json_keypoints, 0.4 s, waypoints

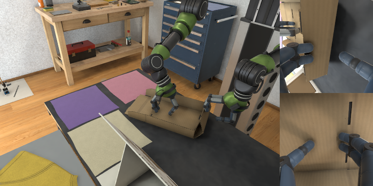R 498 -8 19, 0 0 -100, 55 -83 0, 46, tips 0 -32 145, 12 31 146, -12 31 147. L 387 161 73, 34 -51 -79, -43 66 -61, 44, tips 0 31 129, 12 -30 130, -12 -30 130. Base. Camera 962 540 617, -43 -70 -58, -86 51 1
{"right": {"points": [497.4, -7.6, 139.4, 479.4, 19.5, 19.2, 515.9, -35.7, 19.5], "thumb": [0.0, -32.2, 145.2], "index": [11.5, 31.1, 146.5], "middle": [-11.5, 31.2, 146.5]}, "left": {"points": [347.0, 222.2, 168.1, 373.6, 181.5, 53.8, 401.3, 139.5, 93.0], "thumb": [0.0, 30.9, 129.3], "index": [11.5, -30.1, 130.5], "middle": [-11.5, -29.8, 130.5]}, "base": [0.0, 0.0, 0.000]}

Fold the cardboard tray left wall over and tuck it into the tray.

{"right": {"points": [495.5, -9.1, 128.9, 474.1, 22.5, 8.9, 516.1, -40.8, 8.8], "thumb": [0.0, -37.1, 146.2], "index": [11.5, 36.7, 148.4], "middle": [-11.5, 36.8, 148.1]}, "left": {"points": [371.8, 186.1, 165.1, 394.3, 150.2, 48.4, 423.1, 106.2, 85.1], "thumb": [0.0, 31.1, 129.3], "index": [11.5, -30.0, 130.5], "middle": [-11.5, -29.2, 130.4]}}
